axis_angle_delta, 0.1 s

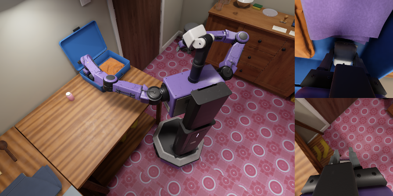R 480 -138 164, 46 10 -89, 8 -99 -7, 31. L 594 621 22, 18 12 -98, -55 83 0, 58. Base. Camera -470 455 1085, 53 -16 -83, -34 -94 -3

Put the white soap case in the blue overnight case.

right position: 0.0 0.0 0.0
left position: 0.0 0.0 0.0; gripper: 6.9
base: 0.0 0.0 0.0
